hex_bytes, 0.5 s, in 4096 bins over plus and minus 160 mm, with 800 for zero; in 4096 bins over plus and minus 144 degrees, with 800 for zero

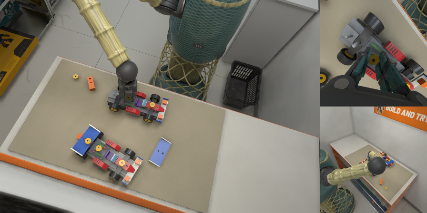R -51 990 488, 0 100 0, 98 0 17, 23. Base. Camera 1083, 10 91 41, 99 -11 0

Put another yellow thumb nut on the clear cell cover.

8028048067FF7FCB42FFF800800800
